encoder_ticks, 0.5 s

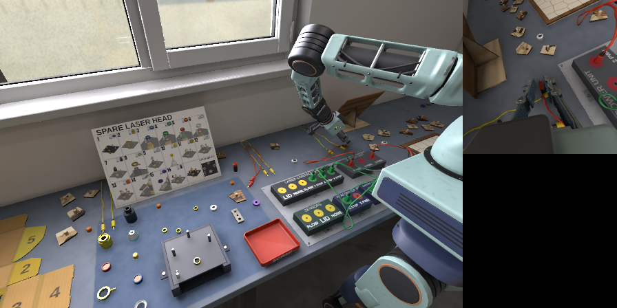R joints -34 79 -48 98 12 30 103, 479 -214 35, -11 -70 -71, -98 18 -3, 24. Torso joints 454. Base. Camera -118 592 587, 76 -32 -57, -41 -91 -4
1660,2950,1507,3165,2179,2386,3225,24,454,0,0,2048

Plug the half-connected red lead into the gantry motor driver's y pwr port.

1662,2969,1514,3150,2185,2384,3234,24,454,0,0,2048
